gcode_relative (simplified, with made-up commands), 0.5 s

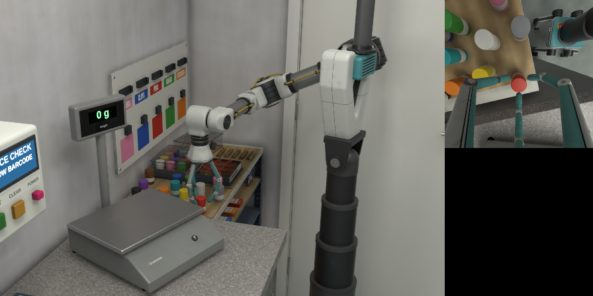R 410 234 62, 0 0 -100, -88 47 0, 46, tips 0 -30 200, 25 14 199, -26 15 199. Base. Camera -603 1605 878, 52 -78 -35, -83 -56 0

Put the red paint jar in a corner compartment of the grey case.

G91 G1 X0.0 Y0.0 Z0.0 A0.0 B0.0 C0.0 S31.1
M100 (thumb) 0.0 9.7 0.0
M100 (index) -7.4 -3.7 0.0
M100 (middle) 6.3 -3.8 0.0
